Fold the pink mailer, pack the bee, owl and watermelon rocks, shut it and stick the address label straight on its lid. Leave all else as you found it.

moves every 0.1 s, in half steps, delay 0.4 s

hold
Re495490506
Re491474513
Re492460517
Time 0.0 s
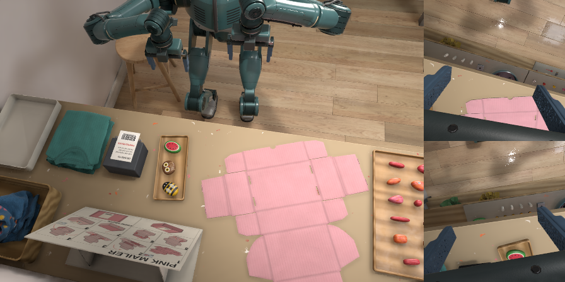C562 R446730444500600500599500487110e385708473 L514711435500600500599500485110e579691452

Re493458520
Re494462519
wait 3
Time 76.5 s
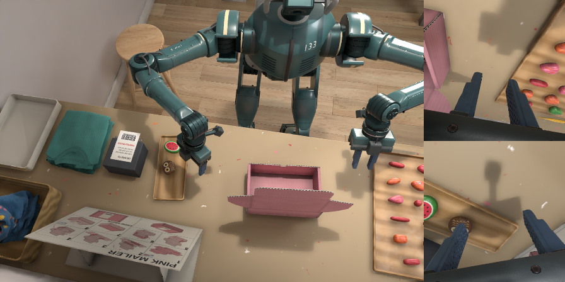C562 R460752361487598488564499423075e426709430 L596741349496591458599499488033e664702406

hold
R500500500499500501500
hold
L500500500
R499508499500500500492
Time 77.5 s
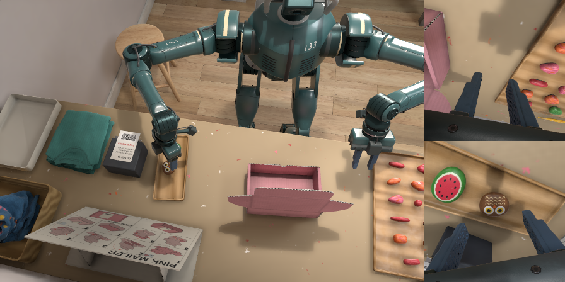C562 R442760367485598490554499416067e421714441 L596741349496591458599499488033e664702406

R501522501
R500514500e500498500
Re500496500
hold
R500500500500500500468
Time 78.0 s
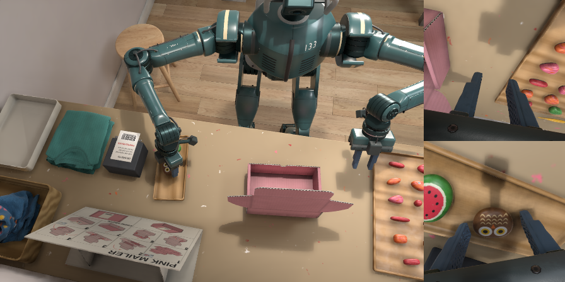C562 R441772366486598490554499416067e420717441 L596741349496591458599499488033e664702406

hold
hold
hold
hold
hold
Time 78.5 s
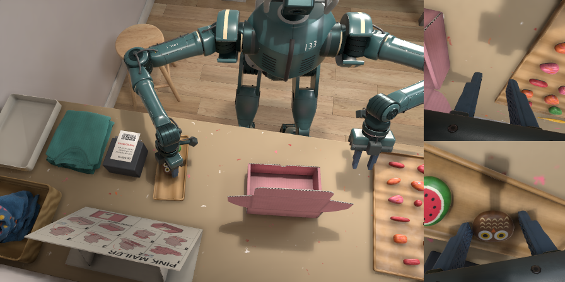C562 R441773366485598490554499416054e420717441 L596741349496591458599499488033e664701406

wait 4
R501466499
R504432501500498500500
R526420516500490500500
R552424526500480500500
R571440511501476501500
R584458484501476501500e523472454
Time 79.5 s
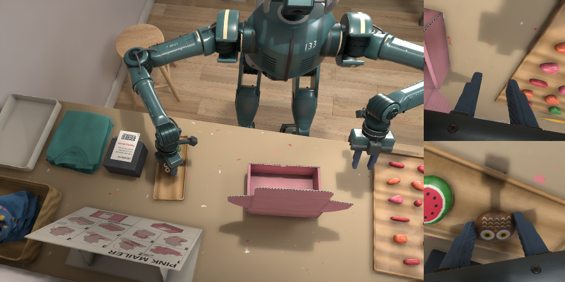C562 R441768366486598489554499416051e421715441 L596741349496591458599499488033e664701406

R590472466500476500500
R594478456500476500500
R592484451500476500500
R592486451500476500500
R593486454499478499500
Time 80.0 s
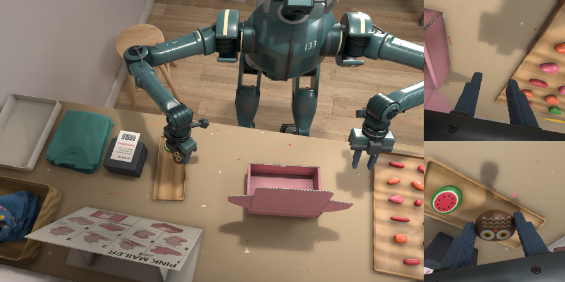C562 R459751366487598487569500428051e425709433 L596741349496591458599499488033e664701406

R594488456499478499500
R597492461500476500500e564486444
R599496465499476501500e568484448
R599498468497476500500
R600502469499476499500
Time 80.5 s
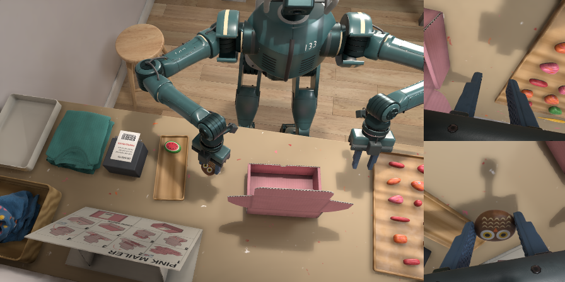C562 R484747353490598485584500445051e440705413 L596741349496591458599499488033e664701406

R600506469500476500500
R596512468499478501500
R568542470497484500500
R533578473499492499500
R511598475
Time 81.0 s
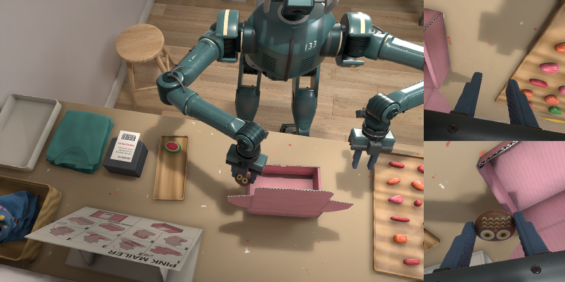C562 R511747343494598483594500466051e460703399 L596741349496591458599499488033e664701406

R500596479
R497566489
R497534497
R499518501
R499516501500500500512
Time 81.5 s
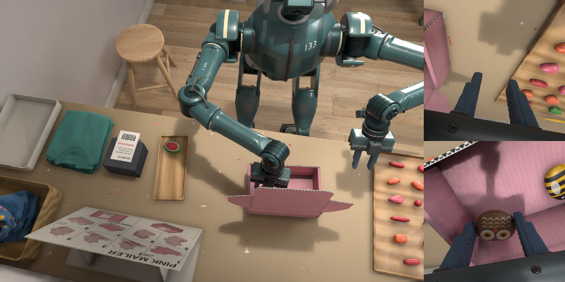C562 R524764335495598482597500475051e470713394 L596741349496591458599499488033e664701406

R499510499
hold
hold
hold
hold
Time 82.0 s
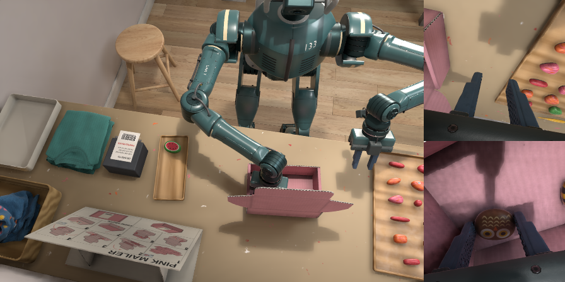C562 R524773335496598482597500475062e469716394 L596741349496591458599499488033e664701406

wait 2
R502454513
R503408524
R503392527
R496404526501504501505
R457436526501520499500
R418472528504538496500
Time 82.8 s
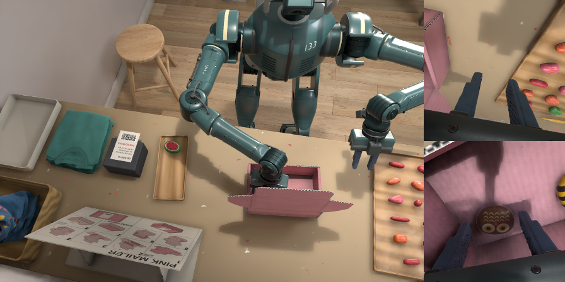C562 R524763337496598481597500475063e468711395 L596741349496591458599499488033e664701406

R399490528504548496500
R398492526504548496500e428494540
R400494531504548496500e429496546
R403496533504548496500e432504549
R403500542504550496500e433506553
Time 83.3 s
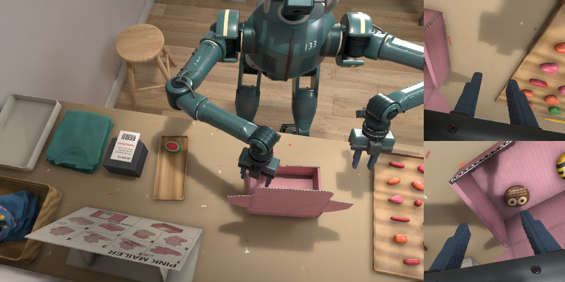C562 R510748345493599484588498452068e456704401 L595741349496591458599499488033e664701406

R408506549504550496500
R412512555504550496500
R417516559504548496500
R420518562504548496500
R420518565504548496500
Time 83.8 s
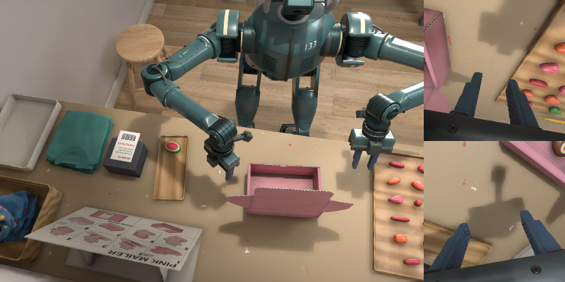C562 R483748356492599491556497417068e437705416 L596741349496591458599499488033e664701406

R420518565504548496500
R420518565504548496500
R420518565504548496500
R427516560504544496500
R454510536504526498500
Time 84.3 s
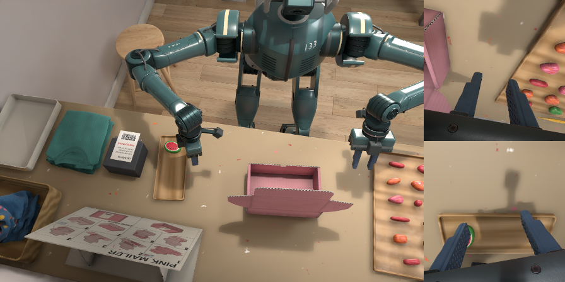C562 R460752373494600497513497401068e423711437 L596741349496591458599499488033e664701406

hold
R500500500
R500500500500500500500
R500500500
R499508499500500500492
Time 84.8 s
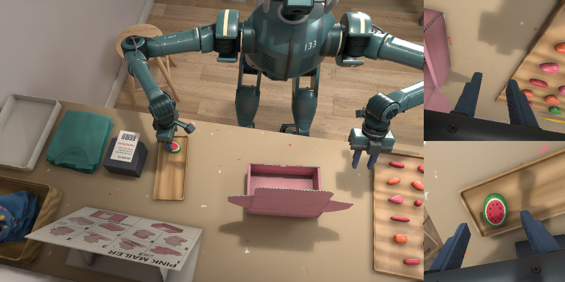C562 R446756385497600501482500402068e417715453 L596741349496591458599499488033e664701406

R493546499500502500500
R484582499
R487572499500502500500
R497542500
R500524500499500501500
